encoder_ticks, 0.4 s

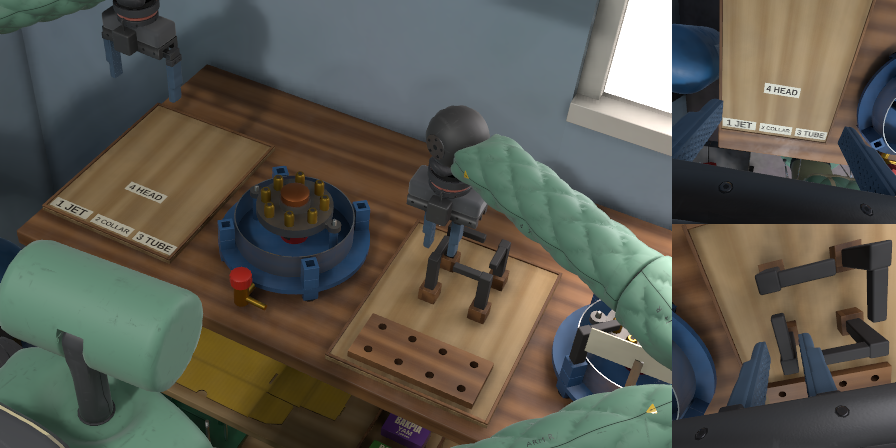R joints 127 51 -106 119 -64 91 -116, 622 -202 108, 1 0 -100, 2 -100 0, 28. L joints 133 60 -100 112 119 -106 51, 606 329 222, 0 0 -100, -5 -100 0, 110. Torso joints 329. Camera -453 -546 1188, 65 32 -69, 47 -88 4
3494,2628,844,3399,1318,3083,727,28,3556,2736,905,3327,3408,841,2633,110,329

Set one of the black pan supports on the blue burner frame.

3491,2630,829,3410,1307,3066,730,28,3556,2736,906,3327,3408,841,2633,110,329
